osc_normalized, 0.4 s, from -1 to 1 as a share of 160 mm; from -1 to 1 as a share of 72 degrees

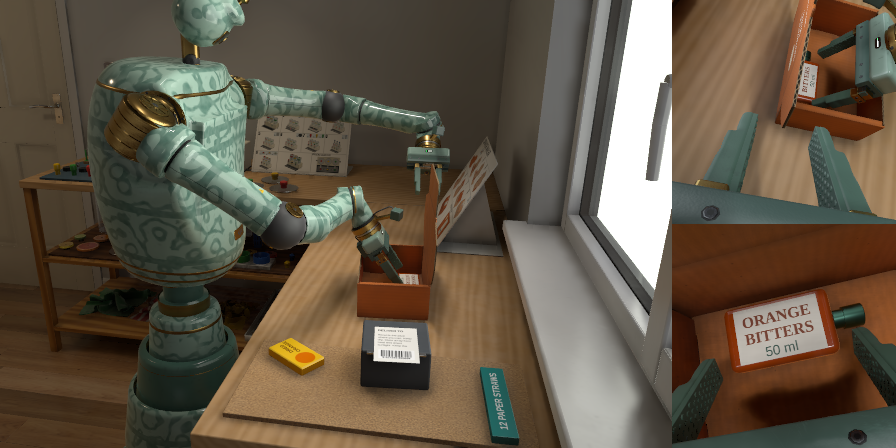R 521 78 43, 56 4 -83, 8 -100 0, 99. L 580 262 205, 5 -74 -68, -100 -8 2, 40. Base. Camera 591 -1223 610, -16 93 -32, 99 17 1

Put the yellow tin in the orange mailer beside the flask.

[-0.152, -0.176, 0.423, -0.033, 0.011, 0.099, -0.80, 0.000, 0.000, 0.000, 0.000, 0.000, 0.000, 0.27, 0.000, 0.000, 0.000]
